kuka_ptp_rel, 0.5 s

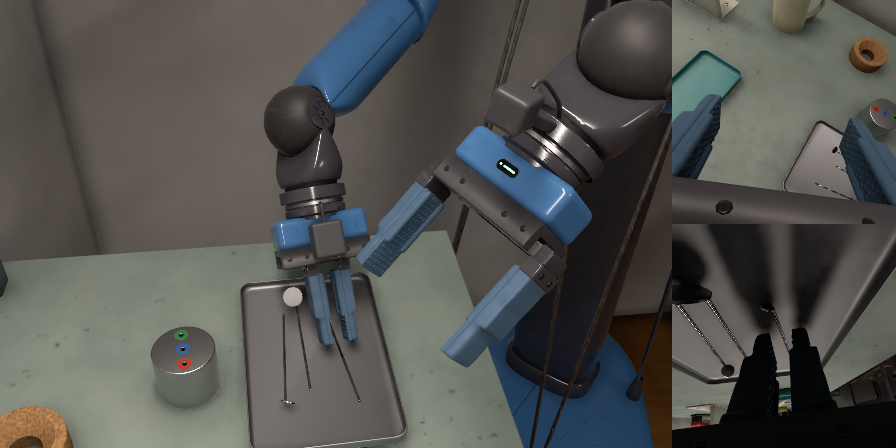R joints -8 2 79 35 -56 -60, 518 -51 874, 37 52 -76, -82 58 0, 15. L joints -9 4 108 9 -63 169, 607 96 1079, 72 -26 -64, -34 -94 0, 94. Torso joints 830. Camera 940 287 1453, -61 -49 -63, -63 78 0

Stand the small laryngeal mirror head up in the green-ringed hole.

R: PTP_REL {A1 -0.14, A2 0.29, A3 -0.91, A4 0.02, A5 0.42, A6 -0.05}
R: GRIP(0.0)
L: PTP_REL {A1 0.00, A2 0.09, A3 -0.13, A4 0.01, A5 0.00, A6 0.00}
